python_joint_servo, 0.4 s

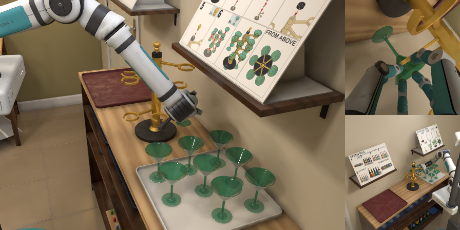R joints 21 60 78 71 73 -133, 719 -12 1035, 29 86 -42, 18 38 91, 27, tips 0 -12 146, 35 -11 146, 16 22 150, -15 21 149, -35 -11 147. Torso joints 808. Base. Camera 417 -1045 1587, 21 85 -49, 97 -23 4
arm.servo_j([0.372, 1.052, 1.354, 1.239, 1.281, -2.322])
arm.gripper.move(0.027)
arm.move_thumb(0.000, -0.012, 0.146)
arm.move_index(0.035, -0.011, 0.146)
arm.move_middle(0.016, 0.022, 0.150)
arm.move_ring(-0.015, 0.021, 0.149)
arm.move_little(-0.035, -0.011, 0.147)
torso.move(0.808)
base.move(0.000, 0.000, 0.000)

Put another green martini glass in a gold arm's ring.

arm.servo_j([0.376, 1.048, 1.356, 1.236, 1.284, -2.322])
arm.gripper.move(0.030)
arm.move_index(0.035, -0.012, 0.146)
arm.move_middle(0.017, 0.023, 0.146)
arm.move_ring(-0.017, 0.023, 0.146)
arm.move_little(-0.035, -0.012, 0.147)
